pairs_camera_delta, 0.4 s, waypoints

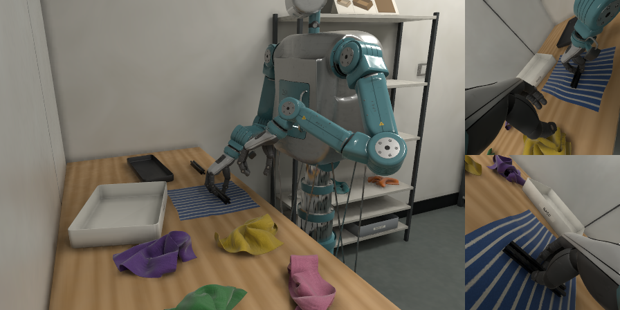R -50 134 1332, 2 96 28, -92 13 -36, 15, tips 15 31 124, 22 60 126, 4 61 126. L 76 50 1123, 2 96 29, 99 2 -13, 41, tips 15 -19 124, 21 -75 125, 4 -75 125. Base. Camera 532, -2 -96 -29

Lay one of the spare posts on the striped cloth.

R: position x=+0 y=-1 z=+0 rotation rx=-0.1 ry=-0.4 rz=-0.3 grip=-1 thumb thumb_x=+0 thumb_y=-1 thumb_z=+0 index index_x=+0 index_y=+0 index_z=+0 middle middle_x=+0 middle_y=+0 middle_z=+0 | L: position x=+1 y=+0 z=+0 rotation rx=+0.0 ry=-0.1 rz=+0.1 thumb thumb_x=+0 thumb_y=+0 thumb_z=+0 index index_x=+0 index_y=+0 index_z=+0 middle middle_x=+0 middle_y=+0 middle_z=+1 | base forward=+0 left=+0 turn_left=+0.0
